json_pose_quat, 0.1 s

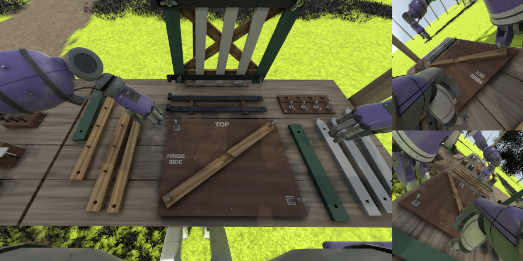R 312 -430 992, 0 0 -100, 3 100 0, 20, tips 15 29 125, 24 64 126, 6 65 126, -10 40 66. L 395 174 937, -1 0 -100, 23 97 0, 43, tips 15 -18 125, 21 -76 125, 4 -76 125, -12 -76 121. Base. Head 0 60. Camera 138 0 1332, 50 0 -87, 0 -100 0
{"right": {"position": [0.312, -0.430, 0.992], "rotation": [0.000, 0.014, 1.000, -0.002], "gripper": 0.020, "thumb": [0.015, 0.029, 0.125], "index": [0.024, 0.064, 0.126], "middle": [0.006, 0.065, 0.126], "ring": [-0.010, 0.040, 0.066]}, "left": {"position": [0.395, 0.174, 0.937], "rotation": [0.007, -0.117, -0.993, 0.002], "gripper": 0.043, "thumb": [0.015, -0.018, 0.125], "index": [0.021, -0.076, 0.125], "middle": [0.004, -0.076, 0.125], "ring": [-0.012, -0.076, 0.121]}, "base": [0.000, 0.000, 0.000], "head": [0.002, 1.052]}

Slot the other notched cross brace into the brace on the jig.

{"right": {"gripper": 0.021, "index": [0.024, 0.065, 0.126]}, "left": {"position": [0.411, 0.235, 0.932], "rotation": [0.002, -0.042, -0.999, 0.002], "index": [0.021, -0.075, 0.125], "middle": [0.004, -0.075, 0.125]}, "head": [0.002, 1.049]}
